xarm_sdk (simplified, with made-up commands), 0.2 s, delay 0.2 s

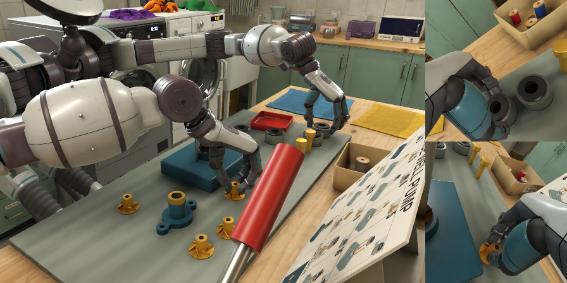R 800 -252 948, 3 2 -100, 84 53 4, 8, tips 22 45 152, 34 74 154, 9 73 154. L 954 174 949, 0 0 -100, -97 25 0, 50, tips 22 -22 153, 33 -93 155, 9 -92 155. Camera 989 -890 1374, -32 84 -44, 93 36 1
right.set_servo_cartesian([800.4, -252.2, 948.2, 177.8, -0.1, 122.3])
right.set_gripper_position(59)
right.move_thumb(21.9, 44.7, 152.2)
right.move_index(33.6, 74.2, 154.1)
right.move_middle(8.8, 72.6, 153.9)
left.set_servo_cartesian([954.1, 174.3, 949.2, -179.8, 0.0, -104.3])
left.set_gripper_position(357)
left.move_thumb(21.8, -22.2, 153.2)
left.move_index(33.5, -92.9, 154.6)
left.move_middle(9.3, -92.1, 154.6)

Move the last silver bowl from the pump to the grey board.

right.set_servo_cartesian([800.7, -252.6, 989.2, 177.8, -0.1, 122.3])
right.set_gripper_position(0)
right.move_thumb(24.4, 65.9, 144.1)
right.move_index(31.7, 62.2, 150.2)
right.move_middle(8.1, 62.3, 149.4)
left.set_servo_cartesian([954.0, 174.5, 946.3, -180.0, 0.0, -104.3])
left.set_gripper_position(253)
left.move_thumb(23.1, -49.1, 148.0)
left.move_index(32.6, -79.4, 152.2)
left.move_middle(9.3, -80.0, 151.6)
